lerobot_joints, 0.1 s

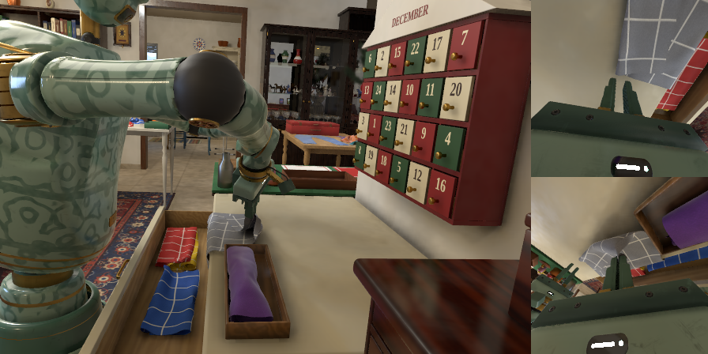R joints 110 33 -111 110 110 -51 113, 494 -28 844, 1 48 -88, -46 -78 -43, 2. L joints 78 48 -71 105 110 -113 0, 525 236 804, 0 -1 -100, -100 1 0, 14. Torso joints 224. Base. Camera 414 -885 1118, 12 97 -21, 99 -11 6
{"right_j1.pos": 110.0, "right_j2.pos": 32.5, "right_j3.pos": -111.0, "right_j4.pos": 109.8, "right_j5.pos": 110.1, "right_j6.pos": -50.7, "right_j7.pos": 112.9, "right_grip.pos": 2, "left_j1.pos": 77.8, "left_j2.pos": 47.7, "left_j3.pos": -71.5, "left_j4.pos": 105.0, "left_j5.pos": 109.8, "left_j6.pos": -112.8, "left_j7.pos": 0.3, "left_grip.pos": 13, "t1.pos": 223.9, "forward.pos": 0.0, "left.pos": 0.0, "turn_left.pos": 0.0}

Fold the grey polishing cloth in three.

{"right_j1.pos": 111.2, "right_j2.pos": 31.3, "right_j3.pos": -112.8, "right_j4.pos": 113.3, "right_j5.pos": 102.5, "right_j6.pos": -50.9, "right_j7.pos": 115.9, "right_grip.pos": 0, "left_j1.pos": 77.8, "left_j2.pos": 47.7, "left_j3.pos": -71.5, "left_j4.pos": 105.0, "left_j5.pos": 109.8, "left_j6.pos": -112.8, "left_j7.pos": 0.3, "left_grip.pos": 13, "t1.pos": 223.9, "forward.pos": 0.0, "left.pos": 0.0, "turn_left.pos": 0.0}
